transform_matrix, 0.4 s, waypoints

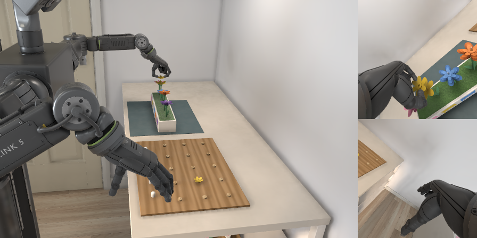R 360 -439 287, 0 0 -100, 100 0 0, 81, tips 13 -10 103, 18 89 104, 3 90 105, -11 90 102, -24 88 86. L 436 594 172, 0 0 -100, -99 -10 0, 16, tips 14 -19 91, 14 -58 92, 6 -38 55, -8 -35 50, -18 -34 45. Base. Camera 376 -924 661, 9 90 -42, 100 -8 4
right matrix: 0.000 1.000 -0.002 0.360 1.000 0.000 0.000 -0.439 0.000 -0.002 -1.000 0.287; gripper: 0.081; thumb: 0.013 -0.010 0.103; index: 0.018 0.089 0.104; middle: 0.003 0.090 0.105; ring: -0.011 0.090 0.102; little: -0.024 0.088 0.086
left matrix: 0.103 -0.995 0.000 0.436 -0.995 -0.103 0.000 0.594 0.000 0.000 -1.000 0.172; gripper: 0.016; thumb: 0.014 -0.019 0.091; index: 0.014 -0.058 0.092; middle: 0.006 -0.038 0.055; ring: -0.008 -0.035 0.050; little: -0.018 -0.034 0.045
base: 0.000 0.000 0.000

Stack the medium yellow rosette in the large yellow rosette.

right matrix: 0.000 1.000 -0.001 0.360 1.000 0.000 0.001 -0.439 0.001 -0.001 -1.000 0.286
left matrix: 0.103 -0.995 0.000 0.436 -0.995 -0.103 0.001 0.594 -0.001 0.000 -1.000 0.160; gripper: 0.001; thumb: 0.014 -0.022 0.090; index: 0.014 -0.053 0.091; middle: 0.006 -0.037 0.056; ring: -0.009 -0.034 0.050
